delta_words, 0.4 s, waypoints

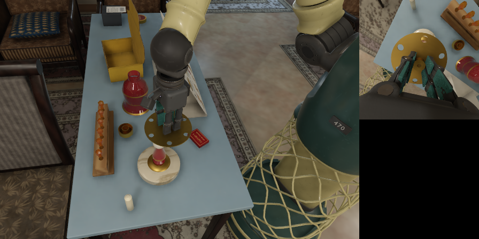R 6 503 419, 1 100 -1, -50 1 87, 25. Base. Camera 747, 6 76 65, 100 -7 0

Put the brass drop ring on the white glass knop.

R left 25 down 18 near 1 tipleft 1 close 25 B500500500
